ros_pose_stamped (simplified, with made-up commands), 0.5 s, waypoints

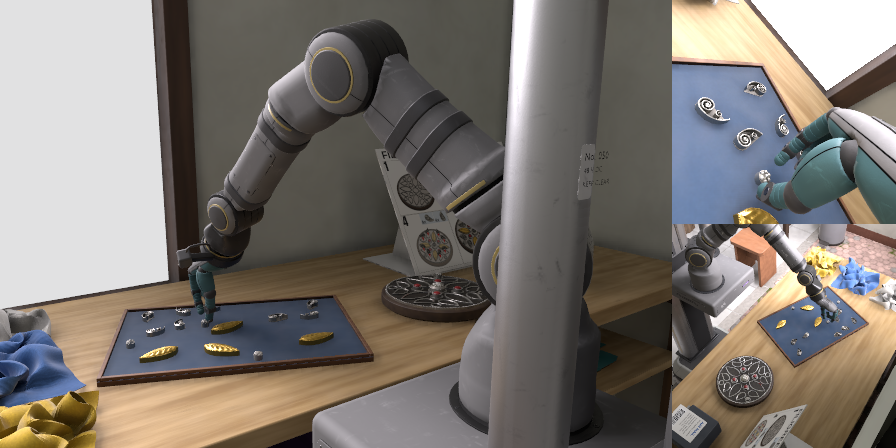R 588 130 35, 2 0 -100, 100 -1 2, 12, tips 13 22 105, 13 56 105, 5 37 62. Base. Camera -282 471 373, 80 -56 -21, -57 -82 0
pose: {position: {x: 0.5879, y: 0.1300, z: 0.0347}, orientation: {x: 0.711, y: 0.703, z: 0.006, w: 0.008}}
gripper: {position: 0.0119}
thumb: {thumb_x: 0.0125, thumb_y: 0.0220, thumb_z: 0.1048}
index: {index_x: 0.0128, index_y: 0.0564, index_z: 0.1053}
middle: {middle_x: 0.0053, middle_y: 0.0367, middle_z: 0.0621}
base: {forward: 0.0000, left: 0.0000, turn_left: 0.000}

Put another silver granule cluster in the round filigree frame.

pose: {position: {x: 0.5882, y: 0.1289, z: 0.0201}, orientation: {x: 0.708, y: 0.706, z: 0.006, w: 0.008}}
gripper: {position: 0.0118}
thumb: {thumb_x: 0.0124, thumb_y: 0.0222, thumb_z: 0.1048}
index: {index_x: 0.0121, index_y: 0.0569, index_z: 0.1051}
middle: {middle_x: 0.0052, middle_y: 0.0367, middle_z: 0.0614}
base: {forward: 0.0002, left: -0.0001, turn_left: 0.000}
